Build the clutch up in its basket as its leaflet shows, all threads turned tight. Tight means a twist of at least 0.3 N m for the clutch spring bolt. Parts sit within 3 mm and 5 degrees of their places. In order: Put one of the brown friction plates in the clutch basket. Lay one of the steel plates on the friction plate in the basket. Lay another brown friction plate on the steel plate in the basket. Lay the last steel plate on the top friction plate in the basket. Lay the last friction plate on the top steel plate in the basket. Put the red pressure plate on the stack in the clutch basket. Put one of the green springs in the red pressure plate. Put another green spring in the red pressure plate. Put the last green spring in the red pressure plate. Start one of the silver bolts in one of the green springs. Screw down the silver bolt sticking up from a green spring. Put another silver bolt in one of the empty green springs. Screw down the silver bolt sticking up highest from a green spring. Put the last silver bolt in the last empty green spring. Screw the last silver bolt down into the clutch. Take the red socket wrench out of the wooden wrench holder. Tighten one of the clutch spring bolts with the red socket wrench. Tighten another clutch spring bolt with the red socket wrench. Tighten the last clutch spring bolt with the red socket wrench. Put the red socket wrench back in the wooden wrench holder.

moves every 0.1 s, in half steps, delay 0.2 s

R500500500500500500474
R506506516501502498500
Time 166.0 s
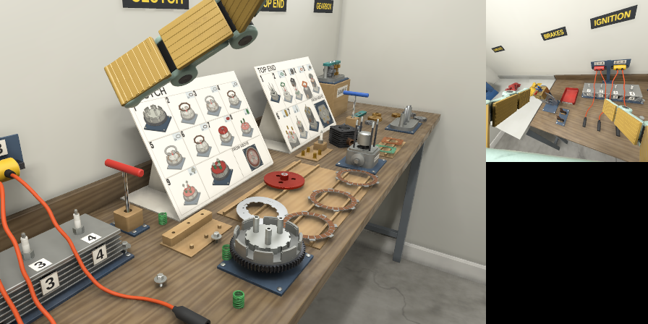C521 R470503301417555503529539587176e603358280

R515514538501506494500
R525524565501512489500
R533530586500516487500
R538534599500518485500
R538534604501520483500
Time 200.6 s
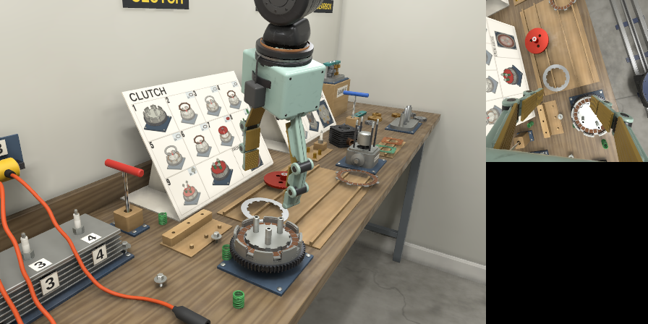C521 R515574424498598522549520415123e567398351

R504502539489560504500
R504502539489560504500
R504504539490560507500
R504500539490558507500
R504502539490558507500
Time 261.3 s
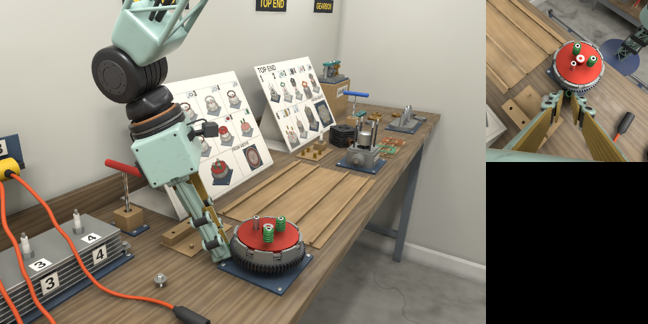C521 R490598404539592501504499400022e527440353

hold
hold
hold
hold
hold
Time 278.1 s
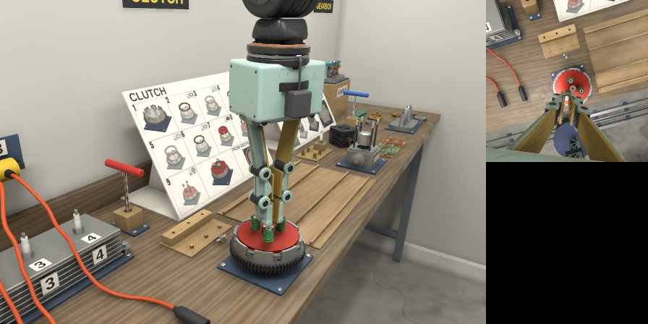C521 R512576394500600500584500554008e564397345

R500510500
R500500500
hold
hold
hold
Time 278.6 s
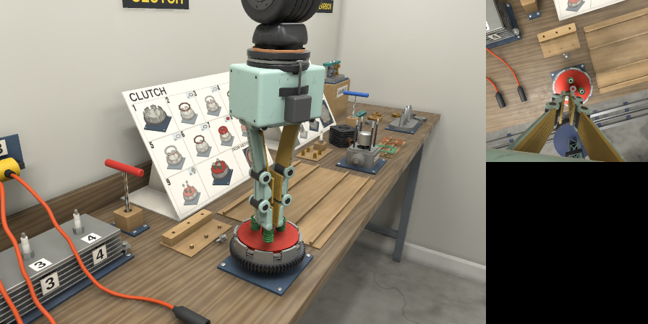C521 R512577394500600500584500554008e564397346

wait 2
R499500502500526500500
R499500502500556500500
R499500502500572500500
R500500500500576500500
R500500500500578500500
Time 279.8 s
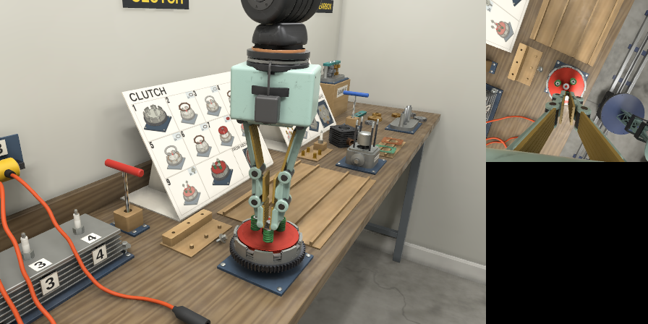C521 R512577394500600500593500463008e563397346

R500500500500580500500
R500500500500580500500
R500500500500580500500
R500500500500580500500
R500500500500580500500
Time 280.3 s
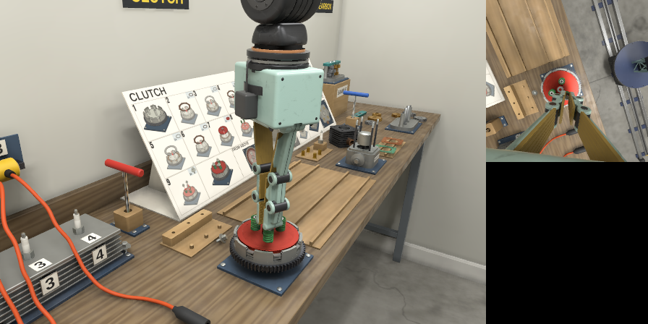C521 R512577394500600500541500409008e563397346

R500500500500580500500
R500500500499580502500
R500500500499580502500
R500500500498578499500
R500500500498580499500
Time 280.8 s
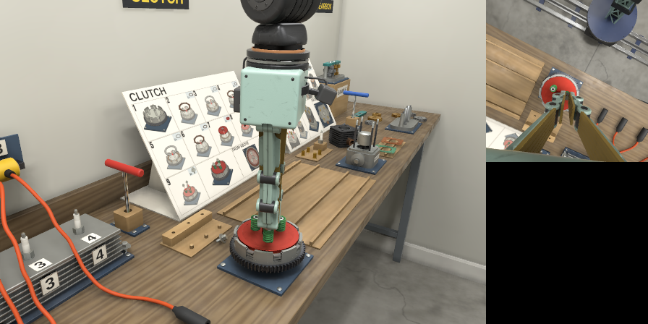C521 R512577394500600500467500406008e564397346

R500500500500580500500
R500500500500580500500
R500500500500580500500
R500500500500580500500
R500500500500580500500
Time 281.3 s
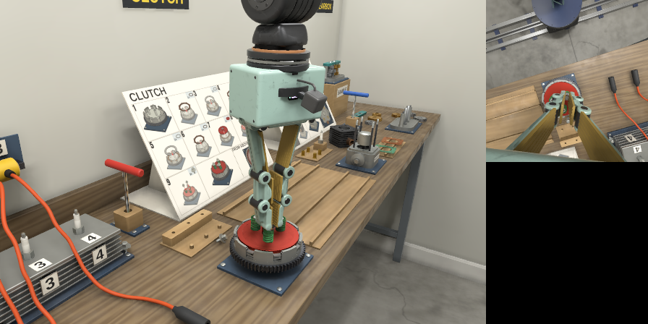C521 R512577394500600500411500454008e563397346

R500500500500580500500
R500500500499580502500
R500500500500580500500
R500500500500580500500
R500500500500580500500
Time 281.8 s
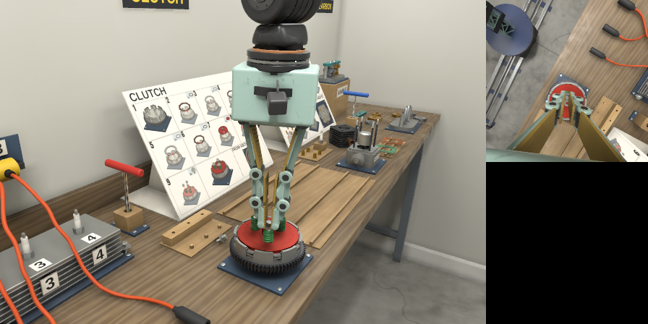C521 R512577394500600500404500528008e564397346

R500500500499580502500
R500500500499580502500
R500500500500580500500
R500500500500580500500
R500500500500580500500
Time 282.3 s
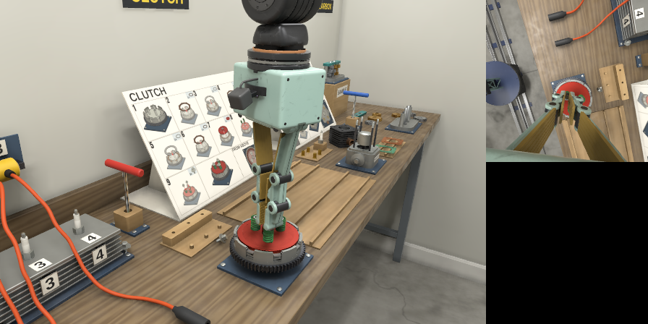C521 R513577394499600500450500587008e564397346

R500500500499580502500
R500500500499578502500
R499500502498572499500
R499500502498558499500
R500500500500532500500
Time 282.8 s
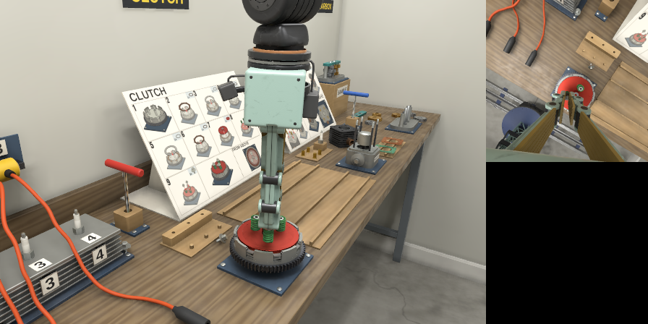C521 R513577394499600500524500597008e564397346

R500500500
hold
hold
R499500502500500500510
R499500502500500500507
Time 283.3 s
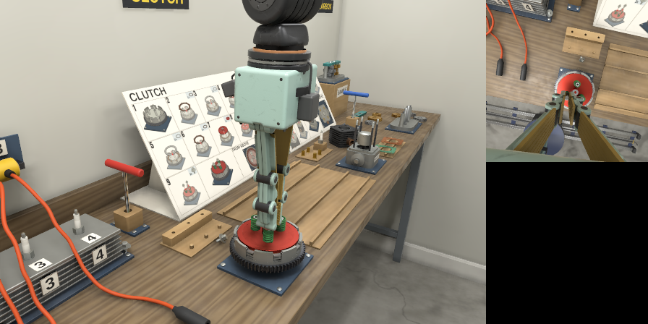C521 R513577394500600500549500587008e564397346

hold
R500500500
R501500498500492500500
R500500500500468500500
R500500500500444500500
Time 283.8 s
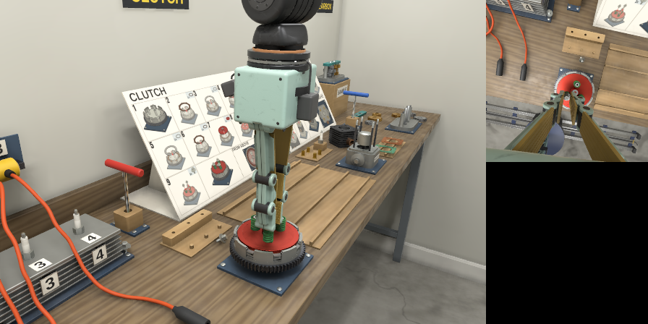C521 R512577394500600500549501587016e564397346

R500500500500430500500
R500500500500422500500
R500500500502418501500
R500500500502418501500
R500500500500420500500
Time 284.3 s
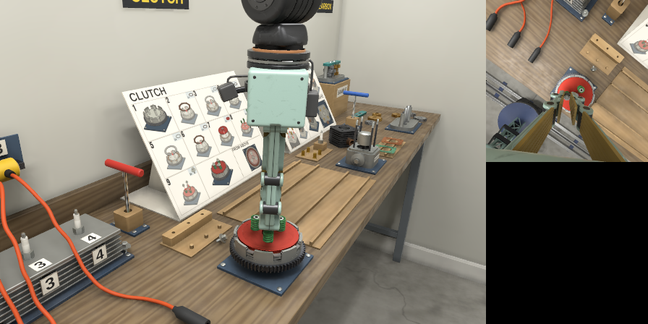C521 R512577394500600499499501600016e563398346

R500500500500420500500
R500500500500420500500
R500498500500418500500
R500500500500418500500
R500500500500420500500
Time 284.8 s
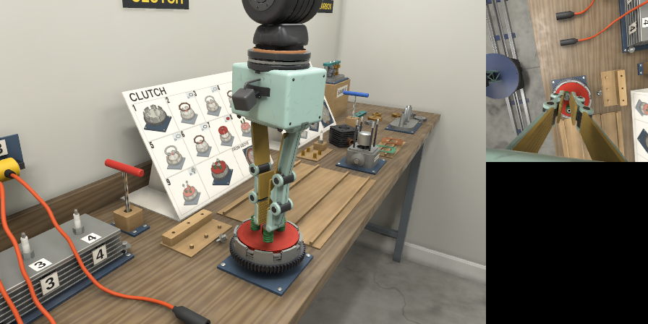C521 R512577394499600500436500576016e564397346

R500500500500420500500
R500502500500420500500
R500500500500420500500
R500500500502418501500
R500500500502418501500
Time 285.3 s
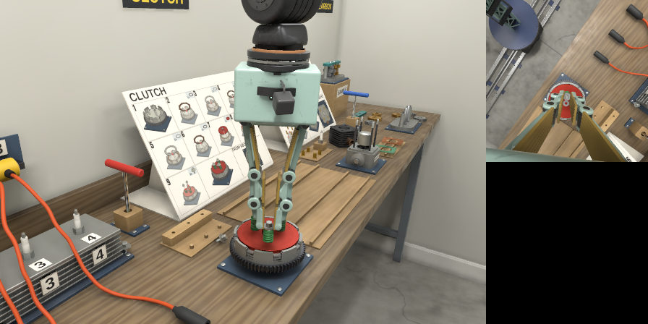C521 R512577394500600499400500502016e563398346

R500500500500420500500
R500500500500420500500
R500500500500420500500
R500500500500418500500
R500500500501418498500
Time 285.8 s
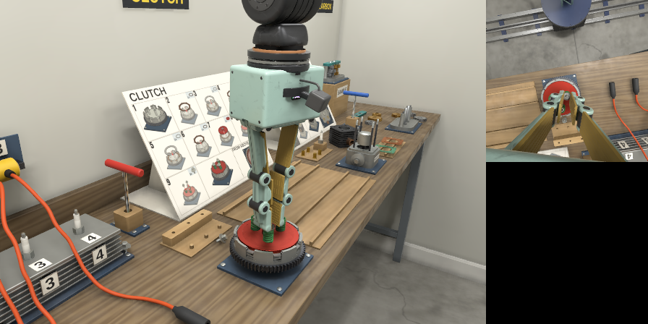C521 R512577394499600500427499432016e564397346

R500500500500420500500
R500498500500420500500
R499500502502418501500
R498500499502418501500
R500500500500420500500
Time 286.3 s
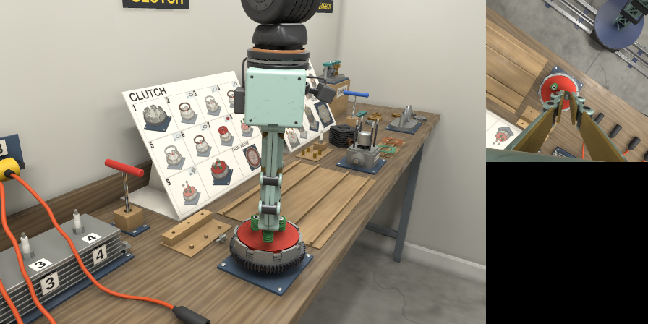C521 R512577394500600499488499401016e563398346

R502500501500420500500
R500500500500420500500
R500500500500418500500
R500500500500418500500
R500500500500420500500
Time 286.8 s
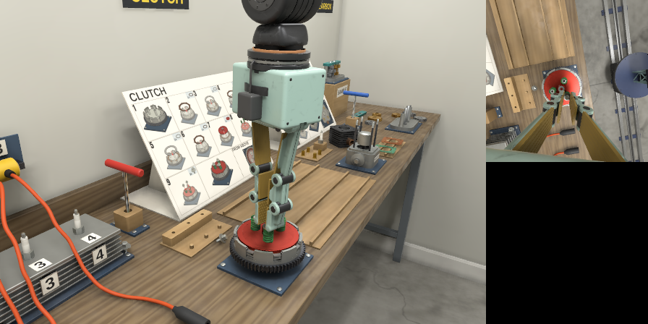C521 R512577394500600500566500425016e564397346

R500500500500424500500
R500500500500430500500
R500500500500448500484
R500500500500474500500
hold
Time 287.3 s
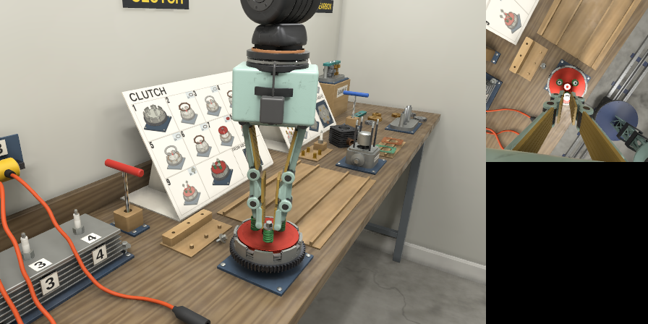C521 R512577394500600500599500489016e563398346

hold
hold
hold
R500500500500512500500
R500500500500538500500
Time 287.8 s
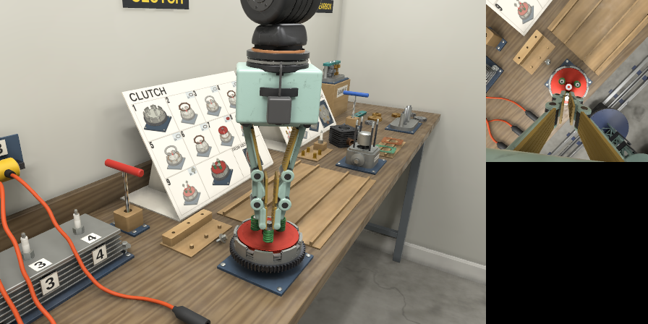C521 R512577394500600500600500501009e563398346

R500500500500560500500
R500500500500574500500
R500500500500580500500
R500500500500580500500
R500500500500580500500
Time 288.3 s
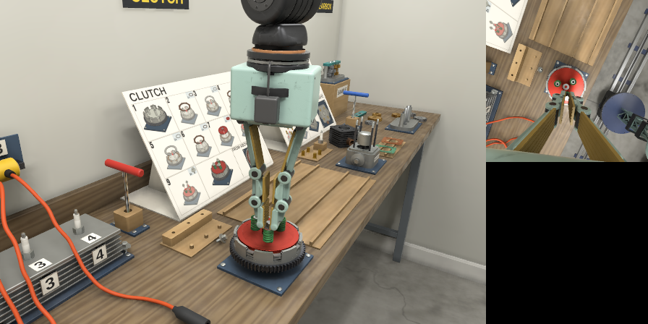C521 R512577394500600500592500461008e563398346

R500500500500580500500
R500500500500582500500
R500500500500582500500
R500500500500582500500
R500500500500582500500
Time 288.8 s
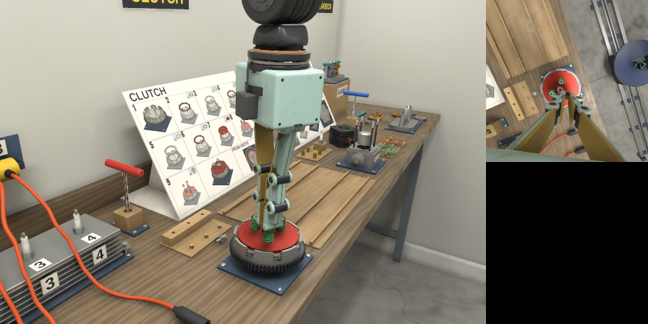C521 R513577394500600500539500408008e563397346

R500500500500580500500
R499500502500580500500
R499500502500582500500
R499500502500582500500
R499500502500580500500
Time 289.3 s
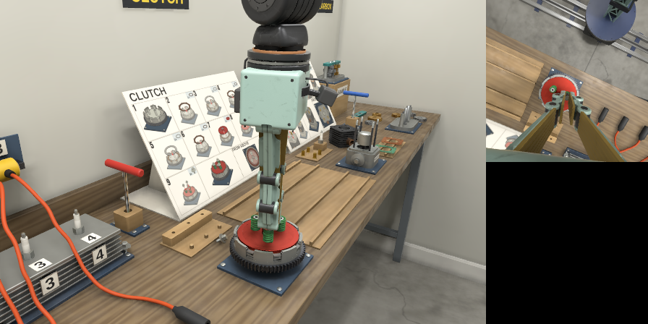C521 R513577394500600500472500404008e563397346

R499500502500580500500
R499500502500580500500
R499500502499582502500
R499500502499582502500
R499500502500582500500
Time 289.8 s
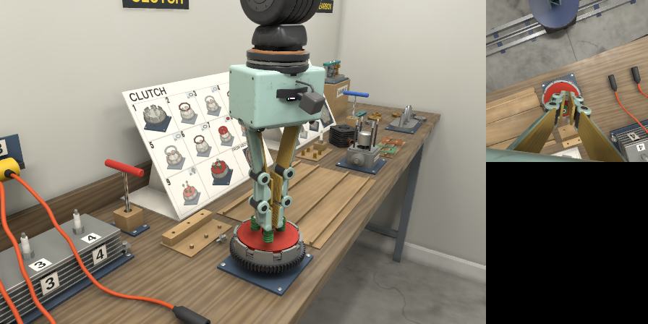C521 R512577394500600500409500458008e563398346

R499500502500580500500
R499500502500580500500
R499500502500582500500
R499500502500582500500
R500500500500582500500
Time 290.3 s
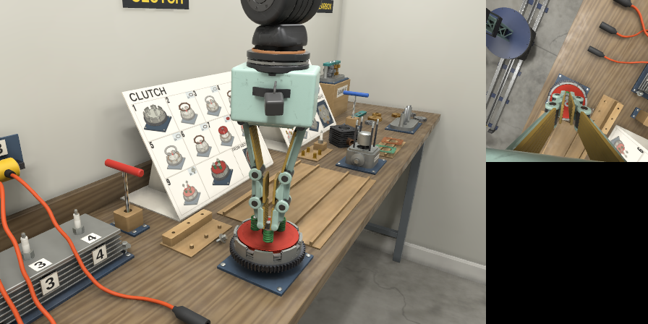C521 R512577394500600500406500533008e563398346

R500500500500580500500
R500500500500580500500
R502500501500582500500
R502500501500582500500
R500500500500582500500
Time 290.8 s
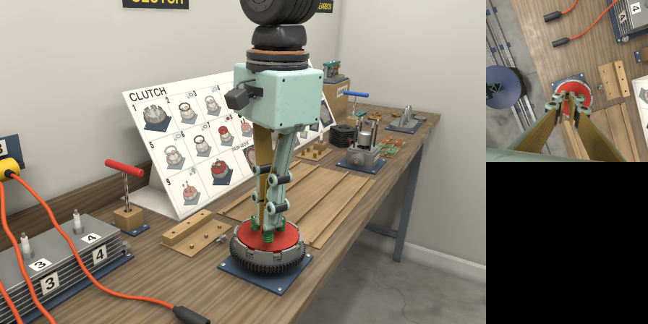C521 R512577394500600500456500590008e563398346

R500500500500582500500
R500500500500576500500
R500500500500568500500
R500500500500546500500
R500500500500520500500
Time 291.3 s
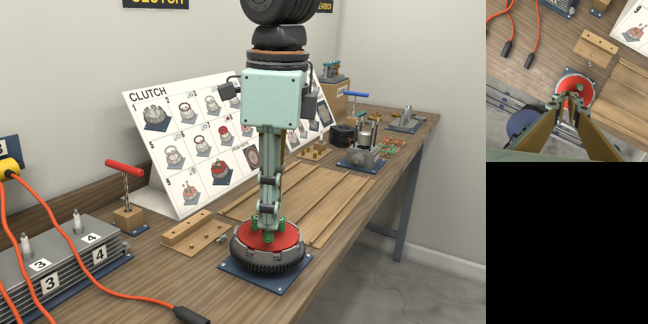C521 R512577394500600500530500595008e563398346

hold
hold
R500500500500500500510
R500500500500500500507
hold
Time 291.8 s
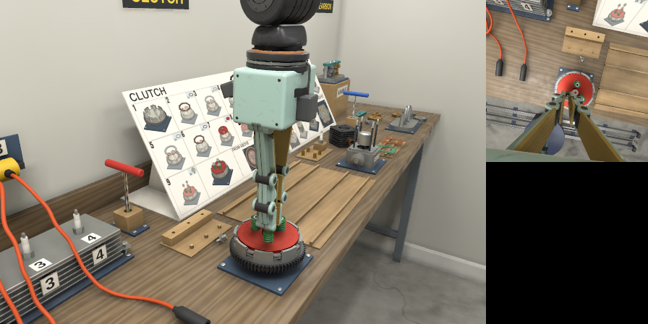C521 R512577394500600500550500587008e563398346

hold
R500500500500494500500
R500500500500470500500
R500500500500446500500
R500500500500430500500
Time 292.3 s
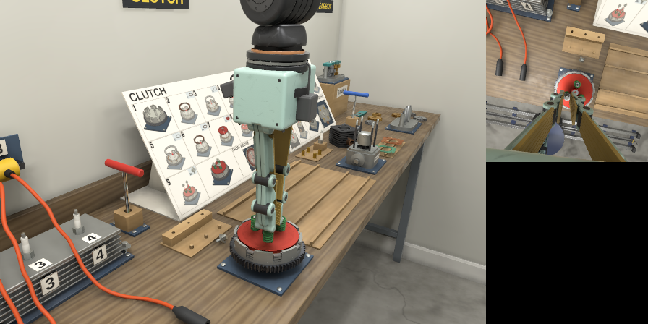C521 R512577394500600500550500587016e563398346

R500500500500422500500
R500498500500420500500
R500498500500418500500
R500500500500418500500
R500502500500420500500
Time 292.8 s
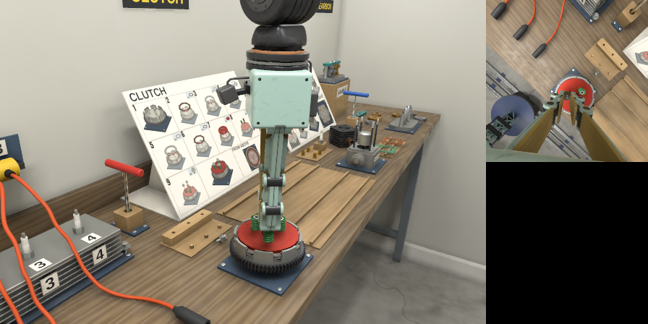C521 R512577394500600500486500599016e563398346

R500500500500420500500
R500500500500418500500
R500500500500418500500
R500500500500420500500
R500500500500420500500
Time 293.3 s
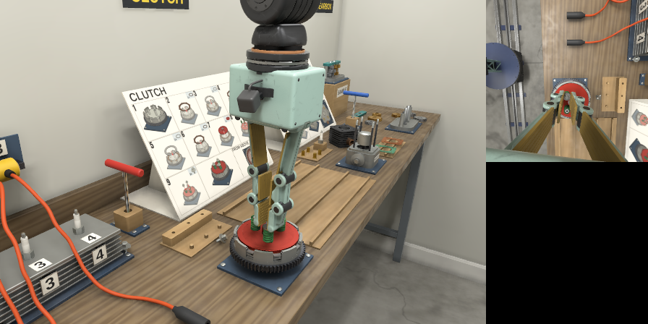C521 R512577394500600500421500561016e563398346

R500500500500418500500
R500500500500418500500
R502500501500420500500
R502500501500420500500
R500500500500420500500
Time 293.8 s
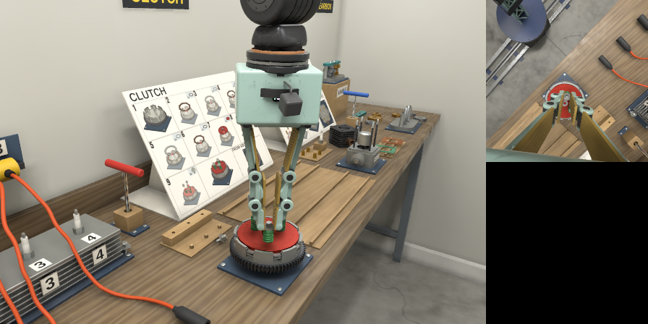C521 R512577394500600500400500495016e563398346

R498500499500418500500
R500500500500418500500
R500500500500420500500
R500500500500420500500
R500500500500418500500
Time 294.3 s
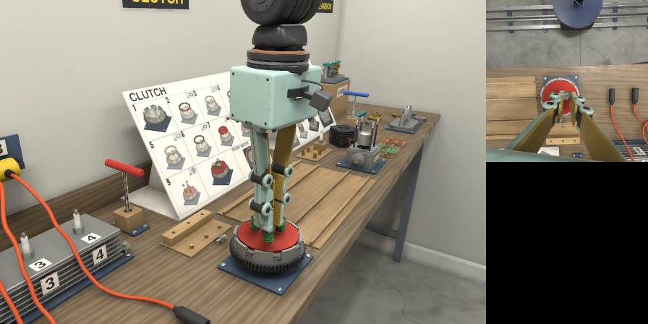C521 R512577394500600500432500427016e563398346

R500500500500418500500
R500500500500420500500
R500500500500420500500
R500500500500420500500
R500498500502418501500
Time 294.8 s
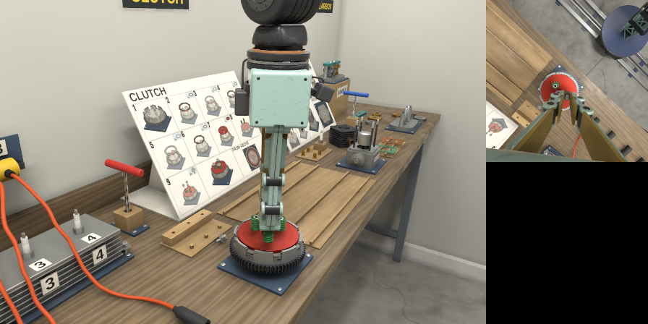C521 R512577394500600500509500400016e563398346

R500500500502420501500
R500500500500420500500
R500500500500418500500
R500500500500418500500
R500500500500422500500
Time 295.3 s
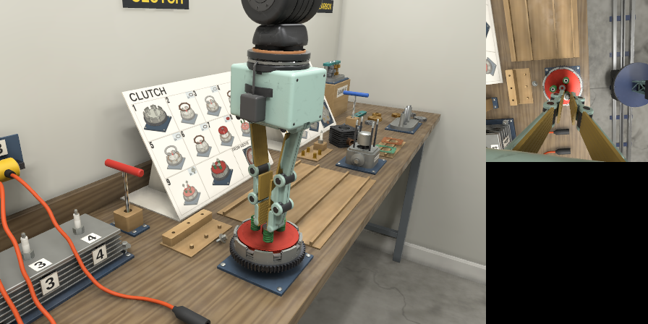C521 R512577394500600500576500435016e563397346

R500502500500430500500
R500500500500446500484
R500498500500472500500
hold
hold
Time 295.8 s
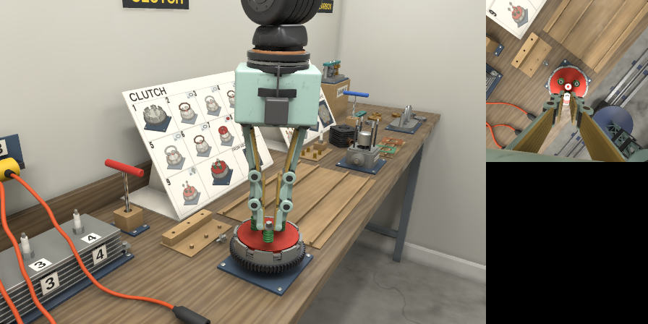C521 R512577394500600500600500497016e563398346

hold
hold
R500500500500510500500
R500500500500534500500
R500500500500558500500
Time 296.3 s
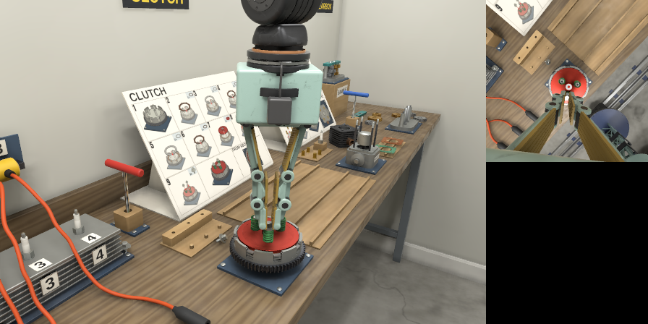C521 R512577394500600500600500501008e563397346

R500500500500572500500
R500500500500578500500
R500500500500582500500
R500500500500582500500
R500500500500580500500
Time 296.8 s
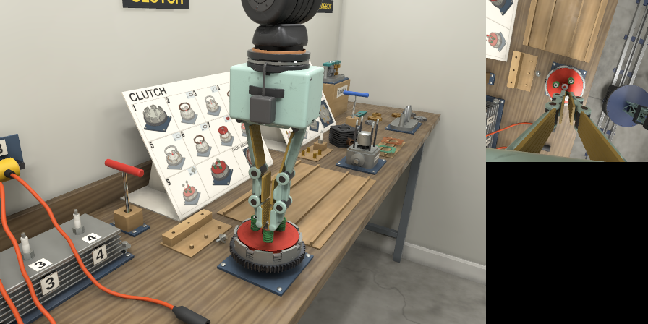C521 R512577394500600500586500449008e563397346

R500500500500580500500
R500500500500582500500
R500500500500582500500
R500500500498580499500
R500500500498580499500
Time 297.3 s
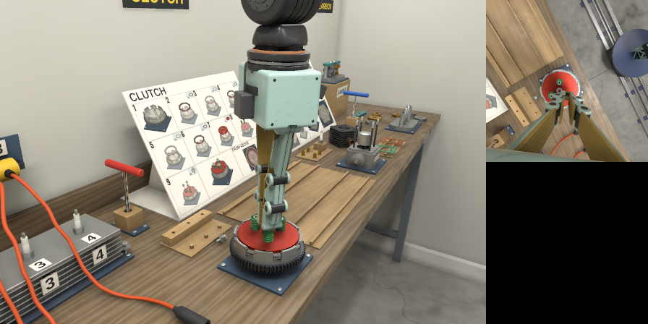C521 R512577394500600500534500406008e563397346

R500500500500582500500
R500500500502582501500
R500500500500580500500
R500500500499580502500
R500500500499582502500
